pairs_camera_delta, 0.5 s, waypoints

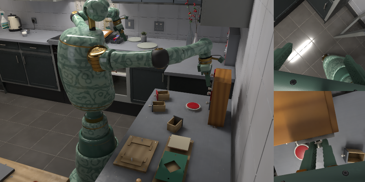R 394 -43 1290, 24 90 37, -35 44 -83, 14. L -105 -426 1877, 35 79 50, 27 43 -86, 110. Base. Camera 807, -2 -89 -46

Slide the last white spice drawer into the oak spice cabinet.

R: position x=+2 y=+0 z=-1 rotation rx=-0.3 ry=+0.2 rz=-0.3 grip=+30 | L: position x=+0 y=+0 z=+0 | base forward=+0 left=+0 turn_left=+0.0
